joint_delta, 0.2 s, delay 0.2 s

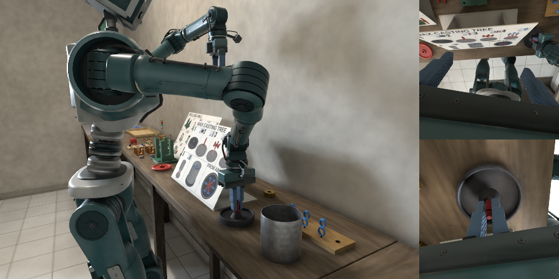R joints 84 27 -122 104 -106 58 -24, 380 -107 50, 0 0 -100, -96 -29 0, 10. L joints 132 41 -101 104 -56 98 -117, 385 159 472, 0 0 -100, 0 -100 0, 110. Torso joints 487. Base. Camera 158 -902 425, 17 97 -19, 98 -18 -2

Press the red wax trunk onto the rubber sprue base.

R496498499496497497500490 L499500500501499499500500 B500500500
